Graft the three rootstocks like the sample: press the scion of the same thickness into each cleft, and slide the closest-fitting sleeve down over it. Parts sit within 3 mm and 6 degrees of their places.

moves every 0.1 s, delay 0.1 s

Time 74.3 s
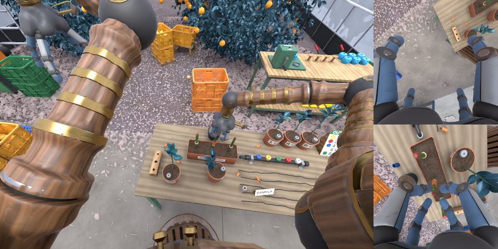C553 R550688376499600500405499470040t500470679i530500679m500529679r470500679e632572333 L382578389500600500599500513195t500610679i610500679m500390679r390500679e470527335

R528517460500498500500
R527525460500498499500e520509477
R525529462500497499500e516512479
R523531463500497499500e516514478
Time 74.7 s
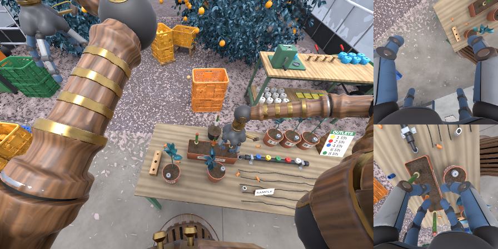C553 R563698358499600500406500466044t500469679i532500679m500532679r468500679e645574319 L382577389500600500599500513195t500610679i610500679m500390679r390500679e469527336

R523531463500498500500
R524531462500498500500
R524532462500497499500
R524532463500497499500
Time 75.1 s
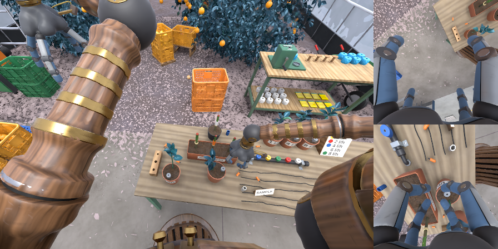C553 R573711344499600500407500463044t500469679i532500679m500532679r468500679e651580309 L382578389500600500599500513195t500610679i610500679m500390679r390500679e469527336

R524532464500498500500e515528460
R524532464500498500500e516538446
R524533464500497499500e512535448
R523533467e506524462
